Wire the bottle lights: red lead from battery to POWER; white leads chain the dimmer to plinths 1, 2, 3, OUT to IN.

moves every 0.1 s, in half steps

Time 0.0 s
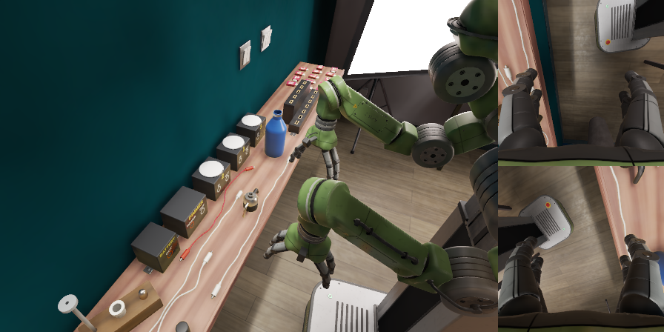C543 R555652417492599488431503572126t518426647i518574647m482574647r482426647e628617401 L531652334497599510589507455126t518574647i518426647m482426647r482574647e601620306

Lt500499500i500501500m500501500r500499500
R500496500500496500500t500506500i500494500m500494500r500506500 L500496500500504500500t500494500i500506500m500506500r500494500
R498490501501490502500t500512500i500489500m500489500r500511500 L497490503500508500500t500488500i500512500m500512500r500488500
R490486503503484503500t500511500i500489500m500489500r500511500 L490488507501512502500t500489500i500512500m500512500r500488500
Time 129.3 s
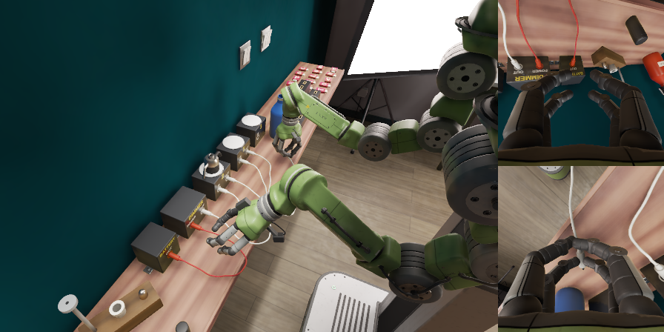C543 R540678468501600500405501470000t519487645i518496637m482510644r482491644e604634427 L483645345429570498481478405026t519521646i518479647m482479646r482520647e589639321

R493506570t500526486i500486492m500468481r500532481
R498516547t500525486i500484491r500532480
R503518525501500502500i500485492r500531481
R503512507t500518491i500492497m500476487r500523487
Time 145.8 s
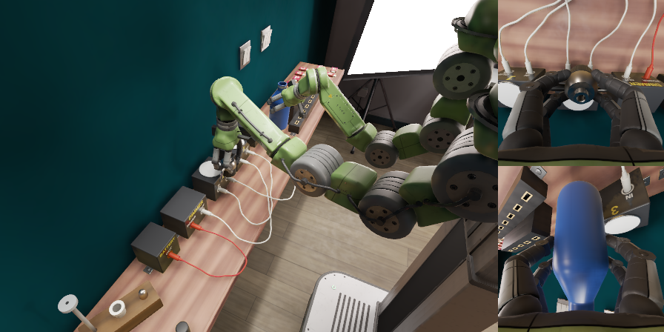C543 R534643498465571562413500451070t519456646i518542647m482542647r482457647e611639423 L488650416499600501458500409028t520522646i518478646m482478646r482523646e543609364

R473488415e495500489 L577514457e556524460
R471496416e495504489 L571524459e555518458
R474506422 L559540465e546522462
R477516429 L545554474
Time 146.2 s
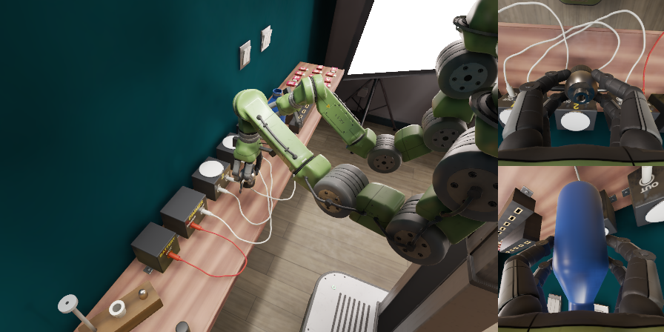C543 R528643481466571562412500452070t519456646i518542647m482542647r482457647e610640418 L503655408499600501458500409028t520522646i518478646m482478646r482523646e555615355

R481526441 L529560482
R485536454 L517560490
R492542469 L509554496
R497542479 L507548497
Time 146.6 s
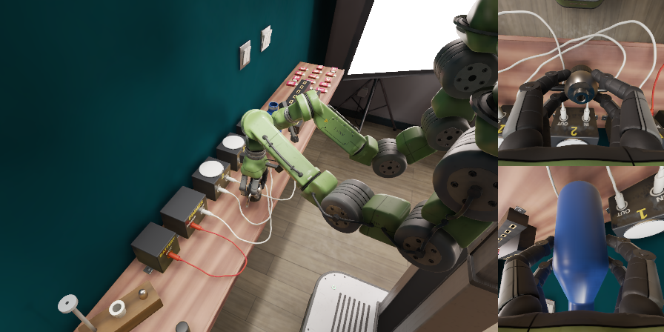C543 R524651471466571562412500452070t519456646i518542647m482542647r482457647e613641415 L507668406500600500458500409028t520522646i518478646m482478646r482523646e559623352

R498538487 L505542496
R501534493 L505536496
R502526495 L503528496
R503520496 L502522499
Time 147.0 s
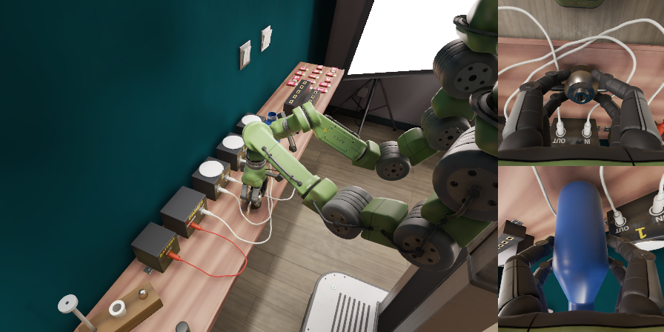C543 R524659469466571562413500451070t519456646i518542647m482542647r482457647e615643414 L507677406500600500458500409028t520522646i518478646m482478646r482523646e560627351

R503510496 L502512499
hold
R501498497
Li501538480m501537481r501462480
Li501538480m501537481r501462480
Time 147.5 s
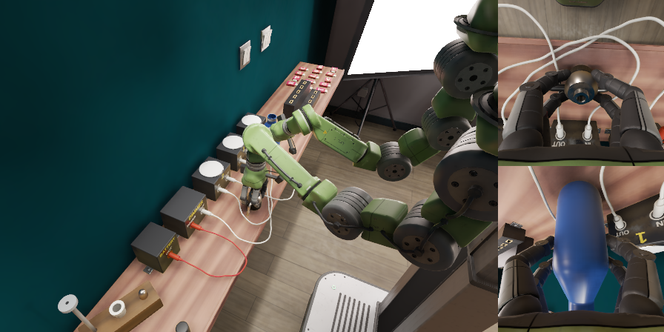C543 R524660469465571562413500451070t519456646i518542647m482542647r482457647e616644414 L507678406500600500458500409028t520522645i518478646m482478646r482523646e560628351

R502500499 Li501538480m501537481r501462480
R502502499 L503502496t498475489i501538480m501537481r501462481
Li501538480m502537481r501462481
Li502538480m502537481r502462481
Li502538480m502537481r502462480
Li502538480m502537481r502462480
R501496497 L502498499i502538480m502537481r502462480
Li502538480m502537481r502462481
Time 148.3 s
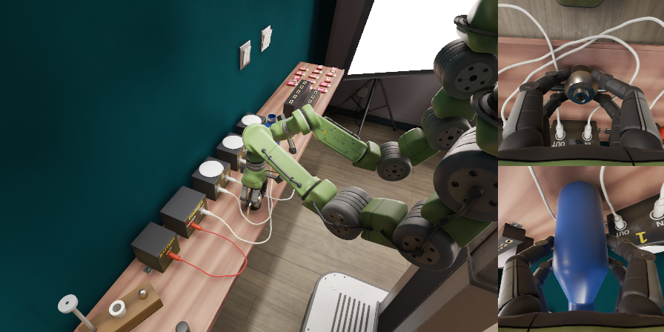C543 R524660469466571561413500451070t519456646i518542647m482542647r482457647e616644414 L507678406500600500458500409028t519522646i518478646m482478646r482522646e560627351

Li502538480m502537481r502462481
Li502538480m502537481r502462480
Li502538480m502537481r502462480
Li502538480m502537481r502462480
Li502538480m502537481r502462481
Li502538480m502537481r502462481
Rt499525495i501461489m501462489r501540489 Lt499476489i502536481m502535482r502464482
R502498499t500512499i500480498m500481498r500520498 Lt499488496i501519494m501518494r501481494
Rt501500500i500500501m500500501r500500501 Lt500501500i500501500m500500501r500499500
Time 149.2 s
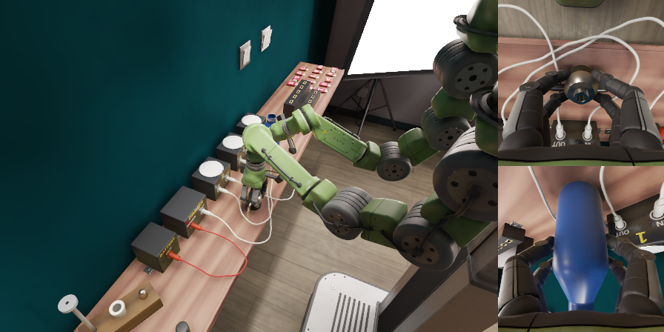C543 R524660469465571562413500451070t519456646i518542647m482542647r482457647e616644414 L507678406500600500458500409029t519522646i518478646m482478646r482523646e560627351

Rt500499500i500501500m500501500r500499500 Li500499500m500499500r500501500
Rt500499500i500501500m500501500r500499500 Lt500501500i500499500m500499500r500501500
Rt500498500i500501500m500501500r500499500 Lt500501500i500499500m500499500r500501500
Rt500497500i500503500m500502500r500498500 Lt500503500i500498500m500497500r500502500
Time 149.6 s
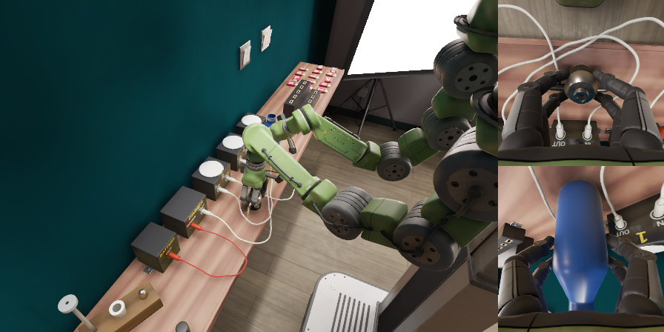C543 R524660469465571562413500451075t519454647i518545647m482544647r482454647e616644414 L507678406500600500458500409034t520525646i518475646m482476646r482525646e560627351

Rt500491500i500510499m500510499r500491499 Lt499507500i500493500m500492500r500507500
Rt500494500i500508499m500509499r500492499 Lt499509500i500491500m500491500r500508500
Rr500495499 Lt499505500i500494500m500494500r500506500
Rt499500500m500502500r500499500 Li500498500m500498500r500502500
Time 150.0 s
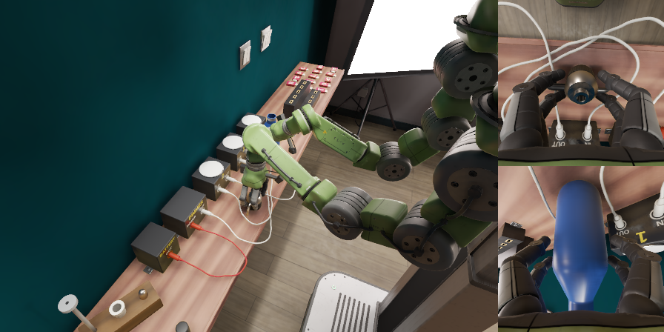C543 R524660469465571562413500451090t519447647i518552646m482553647r482447646e616644414 L507678406500600500458500409049t519533646i518468647m482468646r482532646e560627351

hold
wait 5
L500498500
hold
hold
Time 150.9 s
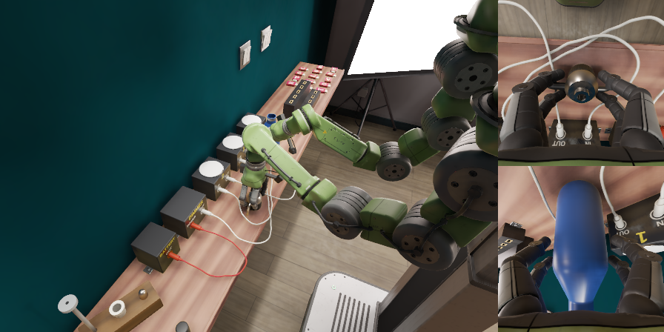C543 R524660469465571562413500451090t518447647i518553646m482553647r482447647e616644414 L507678406500600500458500409049t518533646i518468647m482468646r482533646e560627351

R503498496 L502496499t500501500i500499500m500499500r500501500
R505492491t500495500i500505500m500505500r500495500 L504482498t500506500i500493500m500493500r500506500
R508482485 L503464496501500502500
R514472478 L499438489503498507500
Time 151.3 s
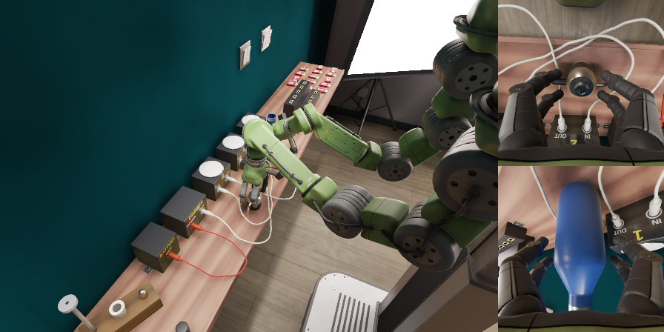C543 R525658467465571562413500451098t518443647i518557646m482557647r482443647e616643414 L507672406499600501458500409059t518538646i518462647m482462646r482537646e560626351

R518464472 L499420483508498512500
R520452468502500499500 L497414466517498523500
R521446466 L493418452527496534500r500501500
R519446466 L491434444530496541500
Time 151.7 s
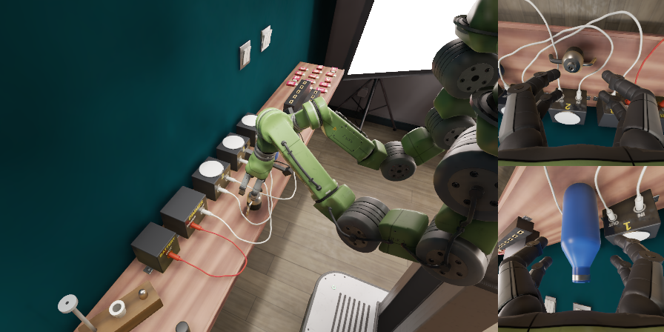C543 R529648461465570562413500451099t518442647i518558646m482558647r482442647e617642412 L505654399479596516460506409061t518538646i518461646m482461646r482538646e567627342

R517452470500500500500 L490452443531496543500
R513458476 L489468448530496539500
R510464480 L489476459527496534500
R508472485 L492484469522498527500
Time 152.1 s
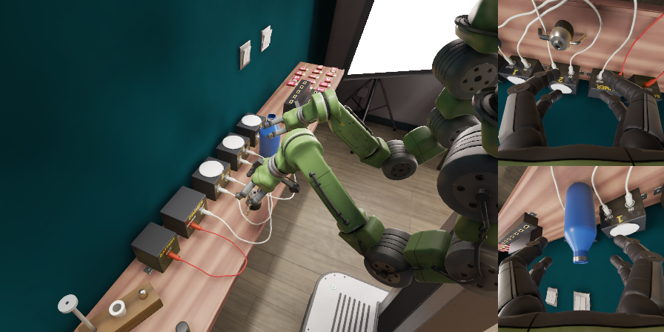C543 R531639455465570562413500451099t518442647i518558646m482558647r482442647e616640412 L502647389454582534459515410062t518538646i518461646m482461646r482539646e580637328

R506480490 L495490476516498519500
R505488496 L498494487507498510500
R504494498 L501496497502500504500
hold
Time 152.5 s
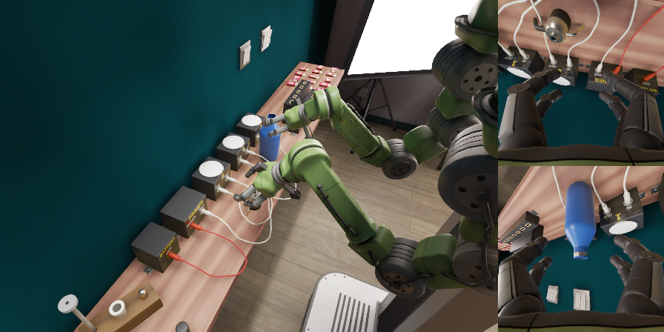C543 R532637454465570562413500451099t518442647i518558646m482558647r482442647e616639412 L501646387449577538459517410062t518538646i518461646m482461646r482539646e585639323

L502500499
hold
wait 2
R503500501
R503500501
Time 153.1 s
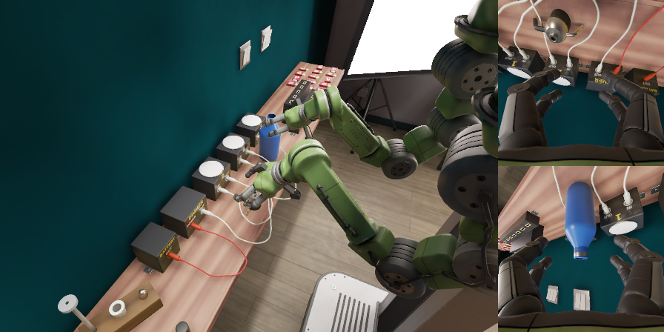C543 R532637455465570562413500451099t518442647i518558646m482558647r482442647e616639412 L501646387449577538459517410062t518538646i518461646m482461646r482539646e585639323

hold
hold
hold
hold
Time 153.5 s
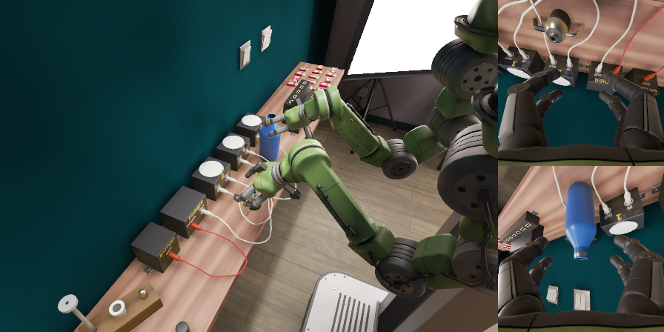C543 R532637455465570562413500451099t518442647i518558646m482558647r482442647e616639412 L501646387449577538459517410062t518538646i518461646m482461646r482539646e585639323

hold
hold
hold
hold
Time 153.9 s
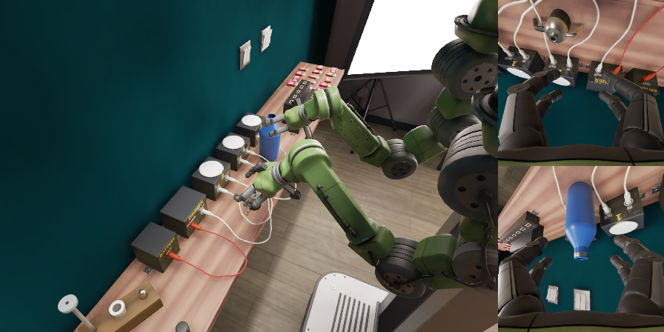C543 R532637455465570562413500451099t518442647i518558646m482558647r482442647e616639412 L501646387449577538459517410062t518538646i518461646m482461646r482539646e585639323

done
